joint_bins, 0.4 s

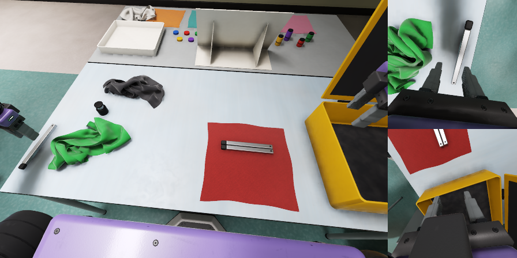R joints 113 79 88 109 -26 -139 3, 432 -389 262, 0 -1 -100, 99 -16 0, 50. L joints 140 105 47 90 -61 -118 23, 371 625 93, 0 -1 -100, 9 100 -1, 44. Torso joints 652. Base. Head 6 57. Camera 119 7 614, 54 5 -84, 10 -100 0

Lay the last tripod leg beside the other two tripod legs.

128 128 128 128 128 128 128 136 135 128 113 118 120 142 116 119 128 128 128 128 128 128
